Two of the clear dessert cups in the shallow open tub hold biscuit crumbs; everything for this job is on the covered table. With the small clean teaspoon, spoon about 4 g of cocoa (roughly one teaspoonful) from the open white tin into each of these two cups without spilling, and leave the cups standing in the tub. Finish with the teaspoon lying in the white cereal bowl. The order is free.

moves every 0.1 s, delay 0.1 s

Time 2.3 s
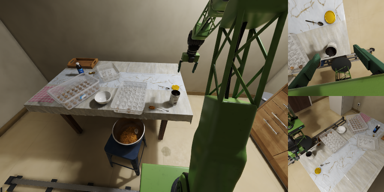C543 R584615442500600500600500493104e568487348

hold
B500502499
B500506497
B500513493
B500520489
B500526486
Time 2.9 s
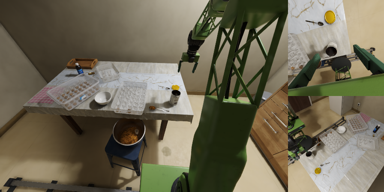C543 R584615442500600500600500493104e569487348

B499532483
B498538480
B498543477
B498548474
B496553472
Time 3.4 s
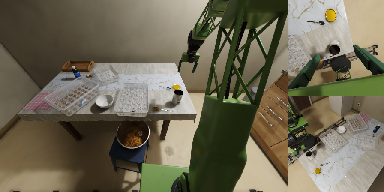C543 R584615442500600500600500493104e570487348

B494557470
B492561468
B490564466
B489566465
B487567464
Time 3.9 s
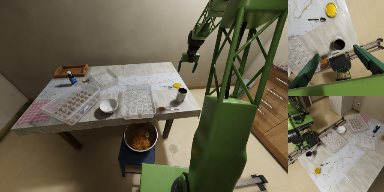C543 R584615442500600500600500493104e570487349

B484568464
B482568464
B480567463
B479566463
B478564465
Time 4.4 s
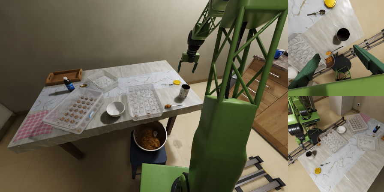C543 R584615442500600500600500493104e570487349

B476561466
B476557467
B476554469
B476550471
B477545473
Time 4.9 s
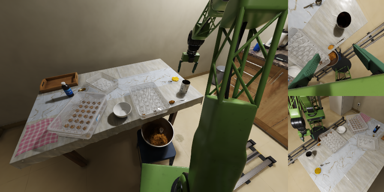C543 R584615442500600500600500493104e570487349

B479539476
B480534479
B482530482
B485525484
B488519488
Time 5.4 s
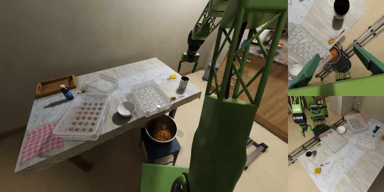C543 R584615442500600500600500493104e569487349

B492513491
B495508495
hold
hold
hold
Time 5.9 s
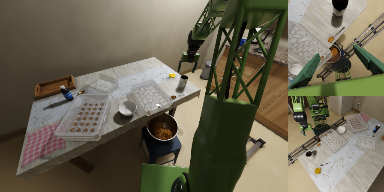C543 R584615442500600500600500493104e568487348

hold
R499500501
R498503505498496500500
R495507510496492500500
R492510517495488500500
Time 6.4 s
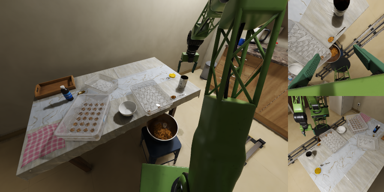C543 R584616444500600498600500497104e568488349

R490511521493484500500
R491513523492483499500
R491514523493483498500
R490513522493483498500
R491512523493483498500
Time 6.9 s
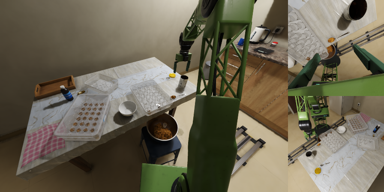C543 R578622455504599485596500527104e565498365

R491513524493483497500
R491512523494483497500
R492513523494483496500
R492512523494483496500
R492513524494484495500
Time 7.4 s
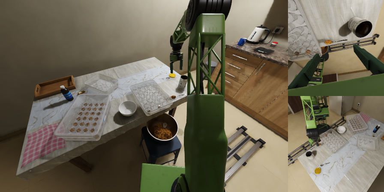C543 R574629468517596476582500557104e559512381

R493512524495484495500
R492512525495483495500
R492512525495483494490
R492513525496483493500
R493512525496483493481
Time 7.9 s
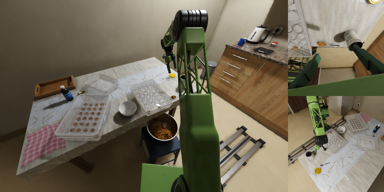C543 R569636482534590474560500580098e551526393

R493511525496483493500
R493513527497483493487
R492513527498483493500
R492516527498483493486
R492522527498483493500
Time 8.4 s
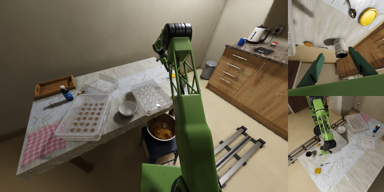C543 R565642496552583483531500595071e541540402

R492528527499483493486
R493536526500484493500
R493543525500485493487
R493546523500486494500
R494543520501488495500
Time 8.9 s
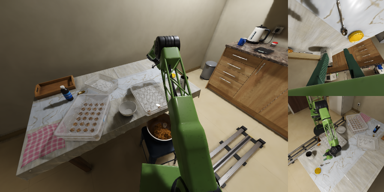C543 R561661511566575499501501600042e533556410

R496532514501491496500
R497520509501494497500
R499509504501497499500
hold
hold
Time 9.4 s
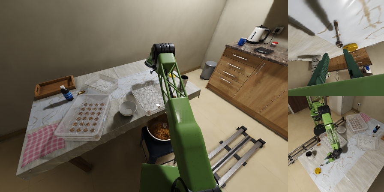C543 R559674516569572507489500599042e529567415

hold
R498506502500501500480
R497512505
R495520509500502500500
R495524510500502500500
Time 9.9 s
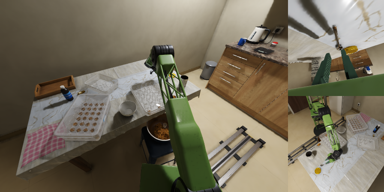C543 R558677518569572507491500600024e529570416

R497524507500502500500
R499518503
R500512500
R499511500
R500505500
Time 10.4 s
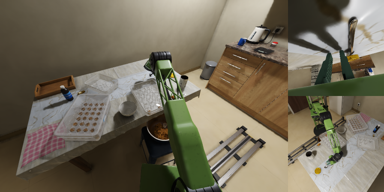C543 R557688520569572505493500600022e528581420

hold
hold
R500496500500500500508
R499489501
R496480503
R491479507
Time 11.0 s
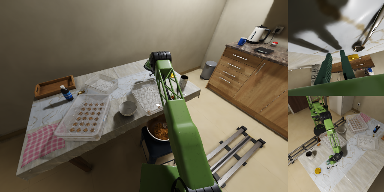C543 R556686520570572505493500600029e527580420

R480488514500501500500
R470498521
R465503525500502500500
R466502524500502500500
R474503519
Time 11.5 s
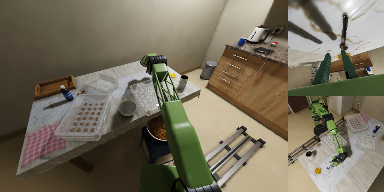C543 R544680529569572503495500600030e520591422

R483502512
R492500506
hold
R500500500500501500500
hold
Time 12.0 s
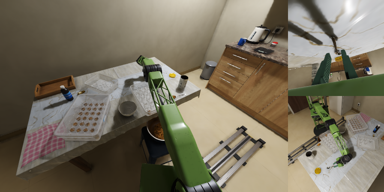C543 R536681535569572503496500600030e516606424

hold
R497504500500500500482
R493510501
R492512501500501499500
R494510500
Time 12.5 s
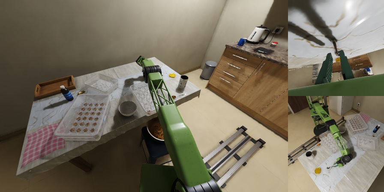C543 R534683535569572502497500600015e515610424

R496506500
R499501500
hold
R500501500500500500488
hold
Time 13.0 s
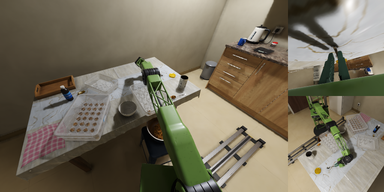C543 R532686535570572502498500600012e513614425

hold
hold
hold
hold
hold
hold
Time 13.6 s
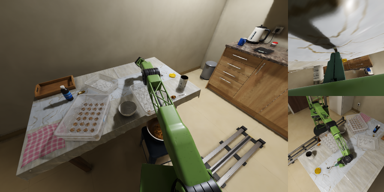C543 R532686535570572502498500600000e513614425

R500501500
R500504500
R500507500
R500507500
R500505500
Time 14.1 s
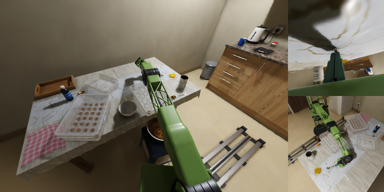C543 R532687535570572502498500600000e513615425

hold
hold
R500498500
R501494500
R506492501
